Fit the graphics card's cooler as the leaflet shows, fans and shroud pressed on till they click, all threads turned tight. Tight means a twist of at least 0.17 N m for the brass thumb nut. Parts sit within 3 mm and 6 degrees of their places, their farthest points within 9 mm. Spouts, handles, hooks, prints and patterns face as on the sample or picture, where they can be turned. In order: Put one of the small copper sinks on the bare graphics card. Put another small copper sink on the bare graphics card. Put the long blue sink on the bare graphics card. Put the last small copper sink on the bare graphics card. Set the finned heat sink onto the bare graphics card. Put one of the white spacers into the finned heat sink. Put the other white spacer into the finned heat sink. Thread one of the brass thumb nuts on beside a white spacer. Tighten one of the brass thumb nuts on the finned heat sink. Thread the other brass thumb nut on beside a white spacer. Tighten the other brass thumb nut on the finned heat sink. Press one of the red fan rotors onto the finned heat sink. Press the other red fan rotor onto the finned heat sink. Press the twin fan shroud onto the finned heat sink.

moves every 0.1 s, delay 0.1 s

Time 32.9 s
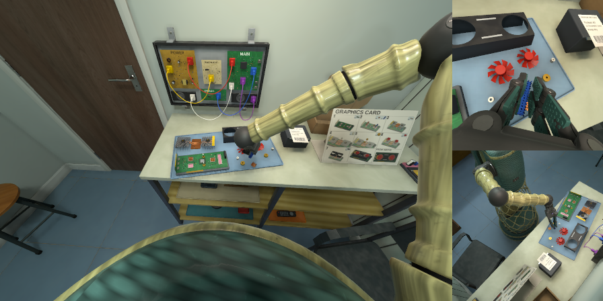C548 R532641385527580553590499456014e600513326

R446500501500476501500e480502508
R447500501500475501500e483502507
R454502501500474501500e489503505
R463503500500476501500e495504504
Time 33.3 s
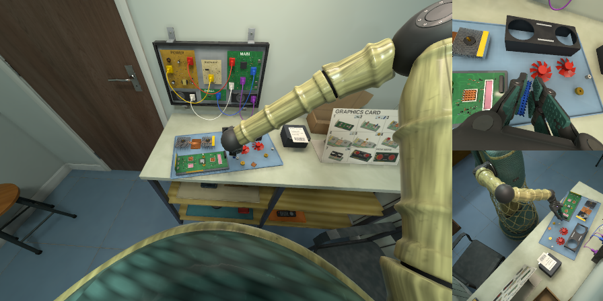C548 R508641385505581559600499492014e591514330

R469506500500483501500e492507506
R473509501500491501500e487510509
R478512501e486513510
R485513501
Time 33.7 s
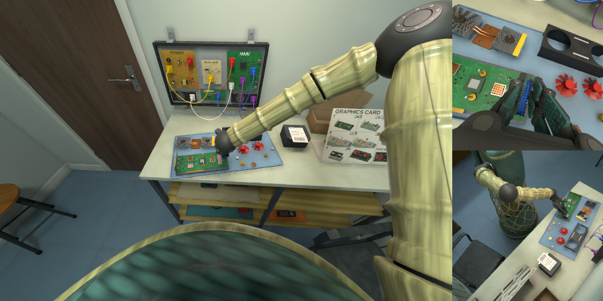C548 R495644386492581559599500513014e586517333

R494513500
R499510500
R500506500
hold
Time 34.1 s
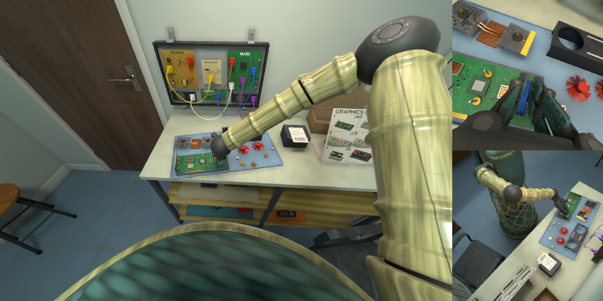C548 R492649386492581559599500513014e583521335

R500501499
R500501500
hold
R500500500
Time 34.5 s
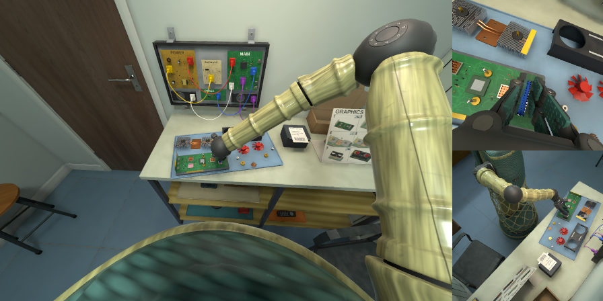C548 R492650386492581559599500513014e584521336

hold
hold
R500503499
R499506499500499500500
R499507500
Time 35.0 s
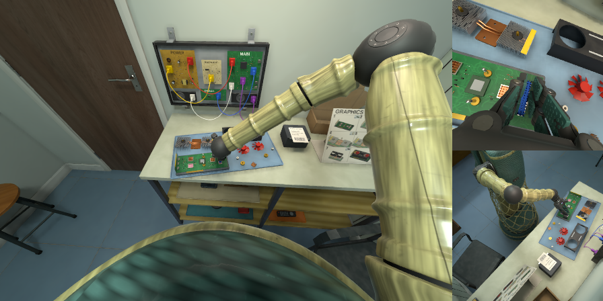C548 R493651386492581559599500513014e583522336

R500505500
R500503500
R500502500
hold
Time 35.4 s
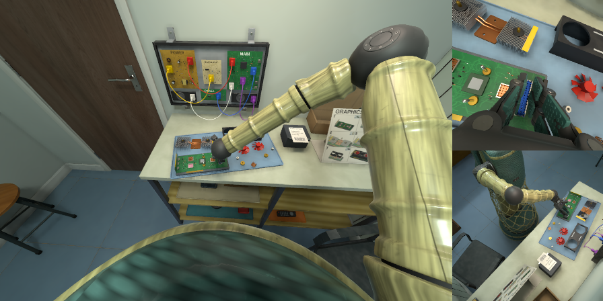C548 R492653386492581559599500514014e583524337

hold
R500500499500500500505
hold
hold
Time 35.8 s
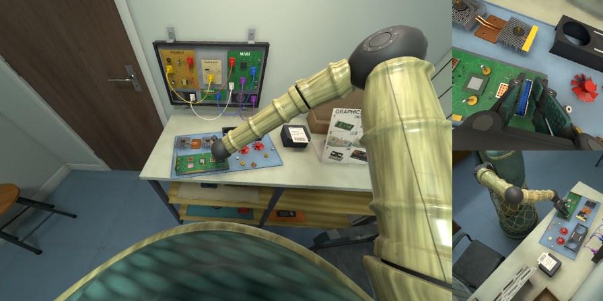C548 R492653385491580559599500514019e583524337

hold
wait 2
R500491500e503495497
R501480500e505486493
R509470499e511477487
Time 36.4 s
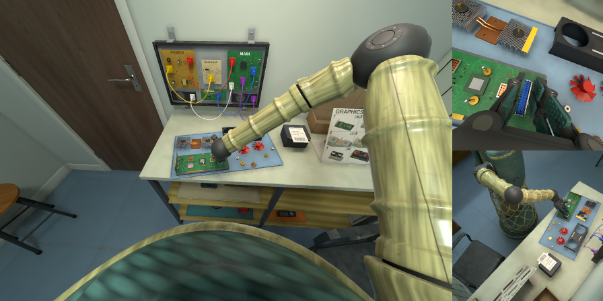C548 R493649385492581559599500514019e584521335

R518467497500499500507e520471481
R525475496500490500500e532476478
R530486495500481500512e543484476
R538494494500476500500e551489473
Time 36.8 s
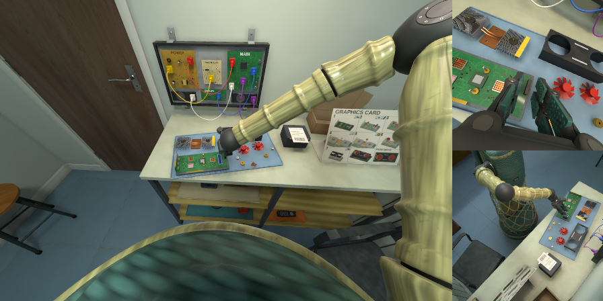C548 R503638384483580557596500528035e598511326

R545498493500475500506
R548500491500476501500
R547501491500477501506
R540502493500477500500
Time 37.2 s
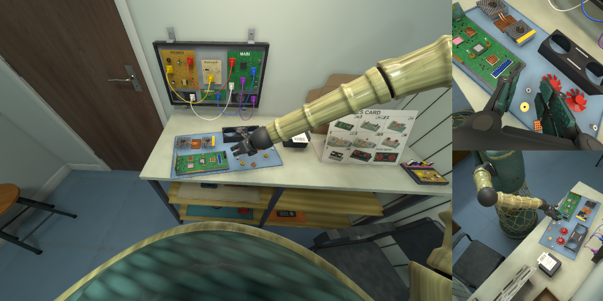C548 R523638380463580548580500561048e618506312

R532503495499478499500
R526506496499484499500
R521509497500492500500
R516513498500497500500
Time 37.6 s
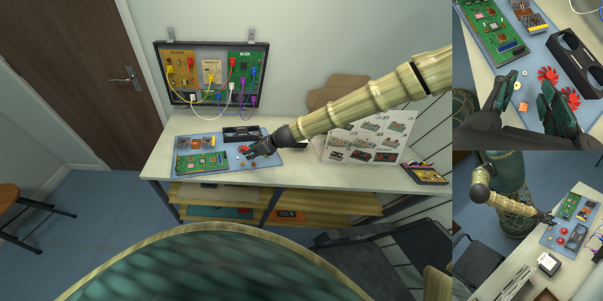C548 R536640378453580538563500578048e622502307

R510515499
R503513499
R499509500
R499505500
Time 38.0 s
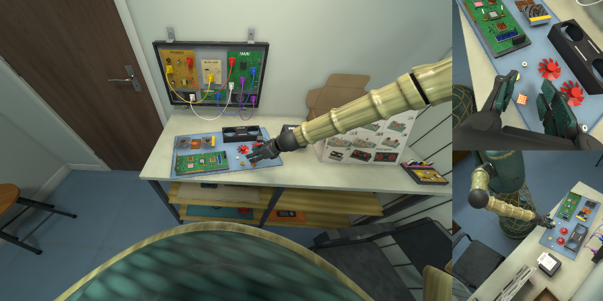C548 R538646377453580537562500578048e625507308

R500503500
hold
hold
hold
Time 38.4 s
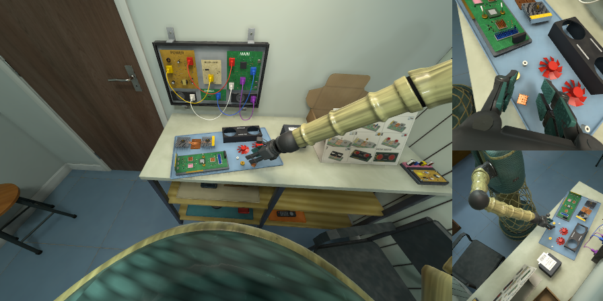C548 R538647378453580537562500578048e625508309

hold
R501508500500501500489
R502515499500501500481
R502518499500501500500
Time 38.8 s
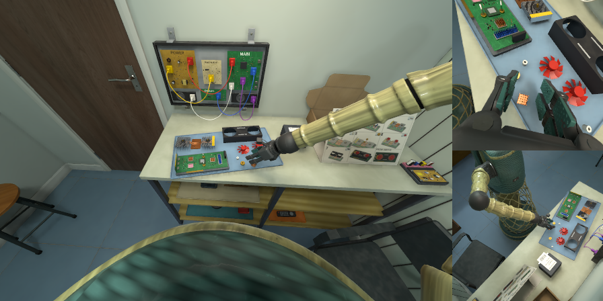C548 R538650377454580538563500578028e627512310

R502515500
R501514500
R500511500
R500507500
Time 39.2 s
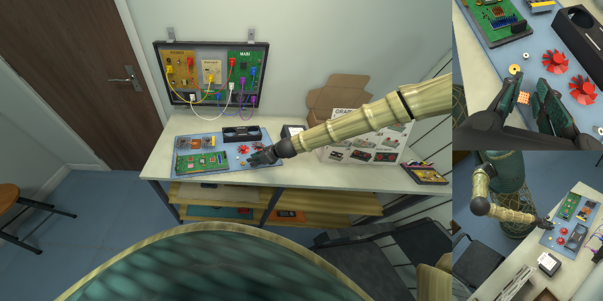C548 R539656377454580538563500577029e630519312

hold
hold
R499499499500500500491
R499500500
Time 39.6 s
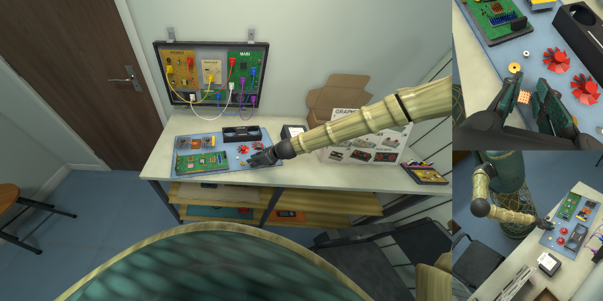C548 R539657377454580538563500577025e630519312

hold
hold
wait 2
R499490500
R497478500
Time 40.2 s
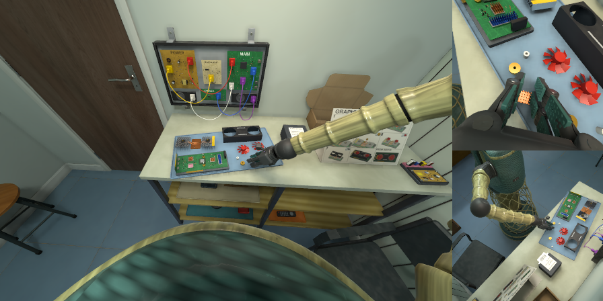C548 R539656377454580538563500577022e630518311

R487469499
R474466498500502500500
R462474499500508499500e480485505
R454485499499515499500
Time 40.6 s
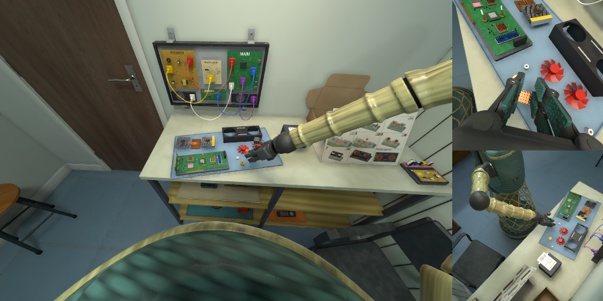C548 R531643377455580540566500575022e622507311

R449494498500517500500
R447498498500515500500
R447500498500513501500
R446500498501513500500
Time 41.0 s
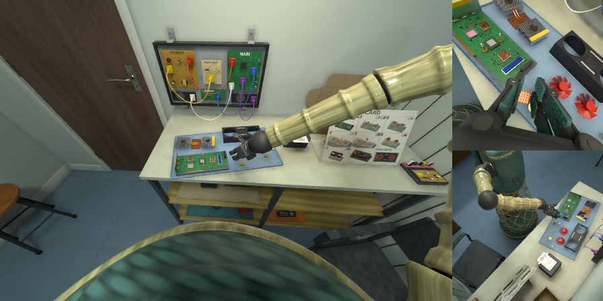C548 R508641377466581548581500558022e610514322

R446500497501513500500e456516528
R447499497500513500500e452512525
R447500498500514500500e446511523
R446500498501514500500e442510521
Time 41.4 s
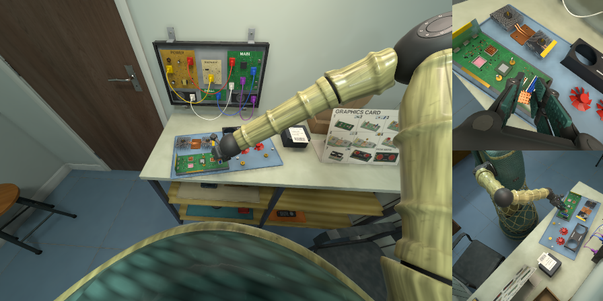C548 R485641376476581554592500540022e588519333

R447501497501515500500e439510517
R451502497500517500500e439511514
R458506498500513500500e449513511
R466508499501507500500e461514508
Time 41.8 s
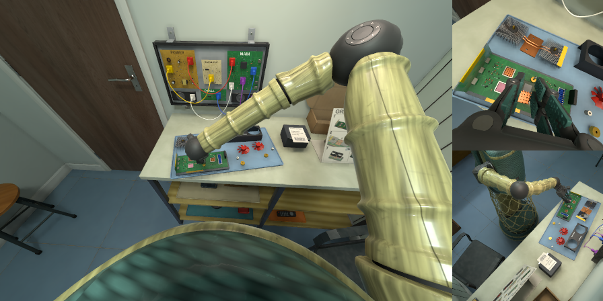C548 R463642375490581558598500518022e563524340

R477512499e473512505
R485514499e482511504
R493512499e493511504
R498510499500500501500e498508503
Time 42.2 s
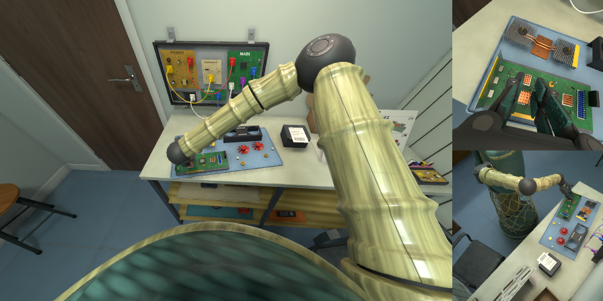C548 R453647374492580559599499514022e554529342

R500507500
R500504500
hold
hold
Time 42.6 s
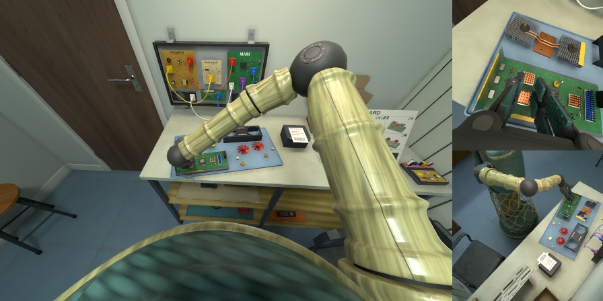C548 R453650374492580559599500514022e554531342

hold
R501503499
R501506499
R500507499
R500505500
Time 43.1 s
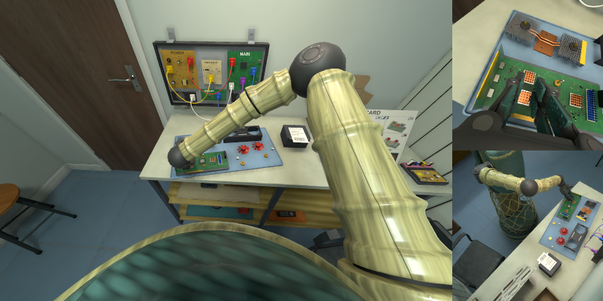C548 R454652374492580559599500514022e554532343

R500503500
R500502500
hold
hold
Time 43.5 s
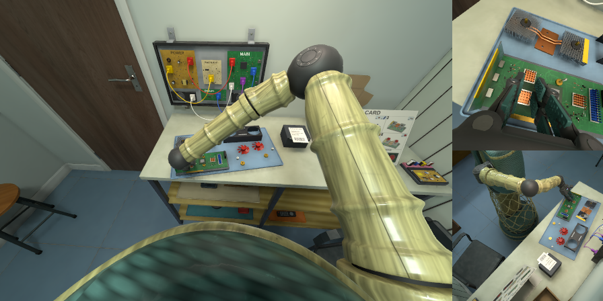C548 R453653374492580559599500514022e553533343

R500501500500500500505
hold
hold
hold
hold
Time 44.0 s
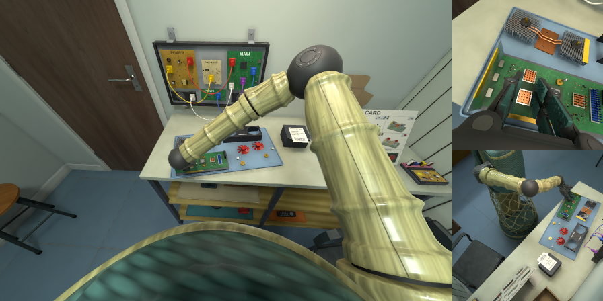C548 R453653374492580559599500514027e553533343

hold
R500490500e503494498
R500480502e506488496
R497472510e504483494
R493470517499502500509e502484494
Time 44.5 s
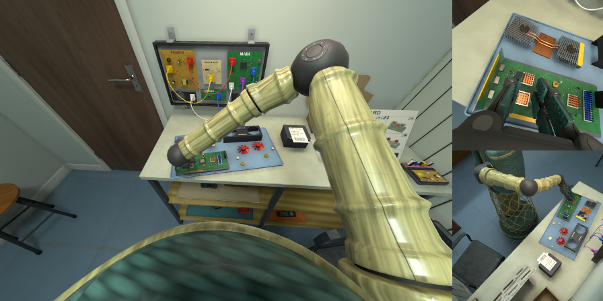C548 R453646376491580559599500514027e555528342

R494479517496510499500e494492497
R496490513493519499515e487502501
R496497511491523500500e484509503
R495498512491524501509e484512503
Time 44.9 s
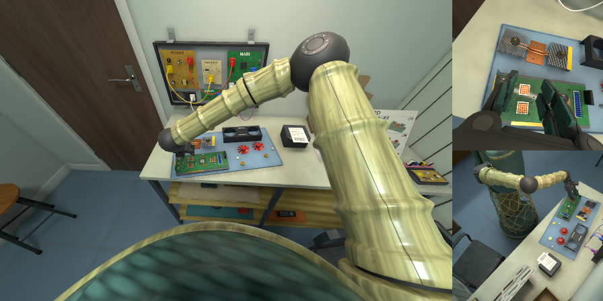C548 R451640382505586552600500490046e551528341

R495498516491525502500e485515504
R493499519491525503510e485519505
R492500522491526503500e485523506
R491501523492526504510e486523505
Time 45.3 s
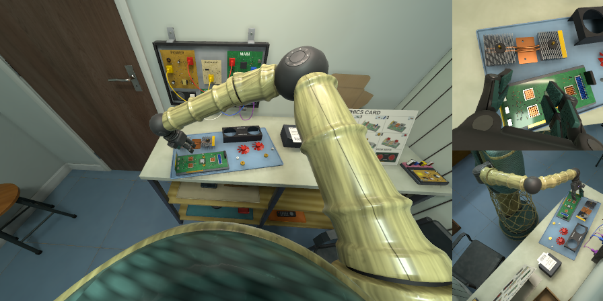C548 R448639391518592534588500453066e544536344

R491500524492526506500e486523505
R491500524492527507511e487526505
R490500525493528508500e487525504
R490501526494528508512e489523502
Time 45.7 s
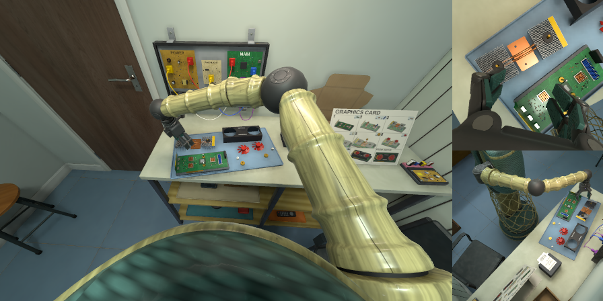C548 R444639401518597514561500421088e538547345

R491500524495529509500e490522503
R492501520496530510511e495520503
R494502517498529510500e502515502
R494503514499526510503e506512502
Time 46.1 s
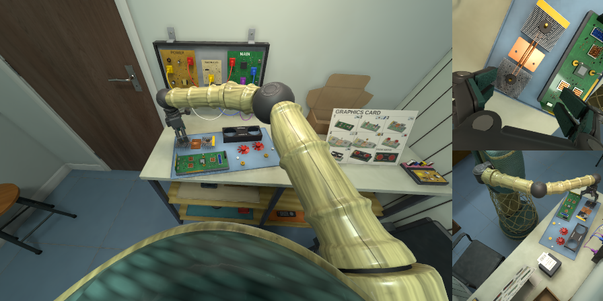C548 R441640410507600501521499402109e535556346

R494505515500518507500e501512501
R494509516500509504500
R494513514500504502500
R496515509
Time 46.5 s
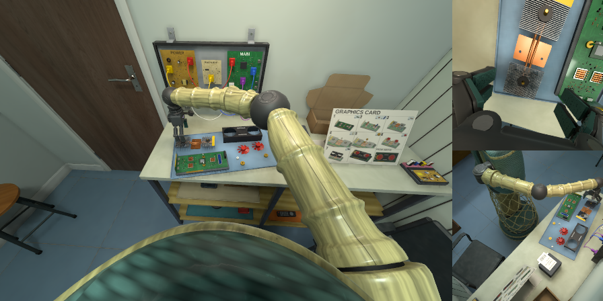C548 R438644417500600499502499400112e533562347

R498512504e495511500
R500508501e500511501
R500505499e503510501
R500503499e503508501
